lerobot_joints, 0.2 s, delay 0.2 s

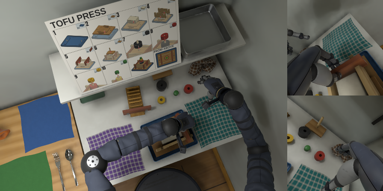R joints 31 38 -9 112 36 -96 21, 551 -311 175, 0 0 -100, 100 0 0, 96, tips 15 -12 123, 21 106 124, 4 106 125, -13 107 122, -28 104 102. L joints 83 7 -97 93 79 -46 3, 435 -165 116, 3 1 -100, -9 100 0, 7, tips 15 -34 124, 24 -56 125, 6 -57 126, -10 -43 55, -22 -42 50. Torso joints 695. Base. Camera 341 84 1180, 28 -11 -96, -33 -94 1
{"right_j1.pos": 30.8, "right_j2.pos": 37.6, "right_j3.pos": -9.4, "right_j4.pos": 112.3, "right_j5.pos": 35.8, "right_j6.pos": -96.2, "right_j7.pos": 20.7, "right_grip.pos": 100, "right_thumb_x.pos": 14.9, "right_thumb_y.pos": -12.0, "right_thumb_z.pos": 123.1, "right_index_x.pos": 21.1, "right_index_y.pos": 105.6, "right_index_z.pos": 124.2, "right_middle_x.pos": 3.9, "right_middle_y.pos": 106.3, "right_middle_z.pos": 125.3, "right_ring_x.pos": -12.6, "right_ring_y.pos": 106.7, "right_ring_z.pos": 121.6, "right_little_x.pos": -28.2, "right_little_y.pos": 104.4, "right_little_z.pos": 102.2, "left_j1.pos": 83.1, "left_j2.pos": 6.8, "left_j3.pos": -96.9, "left_j4.pos": 92.7, "left_j5.pos": 79.2, "left_j6.pos": -46.0, "left_j7.pos": 3.1, "left_grip.pos": 8, "left_thumb_x.pos": 15.0, "left_thumb_y.pos": -33.8, "left_thumb_z.pos": 124.3, "left_index_x.pos": 24.2, "left_index_y.pos": -55.9, "left_index_z.pos": 125.5, "left_middle_x.pos": 6.4, "left_middle_y.pos": -56.6, "left_middle_z.pos": 125.7, "left_ring_x.pos": -10.2, "left_ring_y.pos": -42.9, "left_ring_z.pos": 55.5, "left_little_x.pos": -22.0, "left_little_y.pos": -41.9, "left_little_z.pos": 50.3, "t1.pos": 695.4, "forward.pos": 0.0, "left.pos": 0.0, "turn_left.pos": 0.0}

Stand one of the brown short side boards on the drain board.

{"right_j1.pos": 30.8, "right_j2.pos": 37.6, "right_j3.pos": -9.4, "right_j4.pos": 112.3, "right_j5.pos": 35.8, "right_j6.pos": -96.2, "right_j7.pos": 20.7, "right_grip.pos": 100, "right_thumb_x.pos": 14.9, "right_thumb_y.pos": -12.0, "right_thumb_z.pos": 123.1, "right_index_x.pos": 21.1, "right_index_y.pos": 105.6, "right_index_z.pos": 124.3, "right_middle_x.pos": 3.9, "right_middle_y.pos": 106.3, "right_middle_z.pos": 125.3, "right_ring_x.pos": -12.6, "right_ring_y.pos": 106.7, "right_ring_z.pos": 121.6, "right_little_x.pos": -28.2, "right_little_y.pos": 104.3, "right_little_z.pos": 102.2, "left_j1.pos": 81.7, "left_j2.pos": 6.6, "left_j3.pos": -97.7, "left_j4.pos": 92.0, "left_j5.pos": 77.9, "left_j6.pos": -45.1, "left_j7.pos": 3.0, "left_grip.pos": 0, "left_thumb_x.pos": 17.4, "left_thumb_y.pos": -46.7, "left_thumb_z.pos": 120.4, "left_index_x.pos": 22.7, "left_index_y.pos": -49.6, "left_index_z.pos": 123.3, "left_middle_x.pos": 5.7, "left_middle_y.pos": -50.5, "left_middle_z.pos": 122.5, "left_ring_x.pos": -10.3, "left_ring_y.pos": -43.1, "left_ring_z.pos": 55.2, "left_little_x.pos": -21.4, "left_little_y.pos": -41.1, "left_little_z.pos": 50.8, "t1.pos": 695.4, "forward.pos": 0.0, "left.pos": 0.0, "turn_left.pos": 0.0}
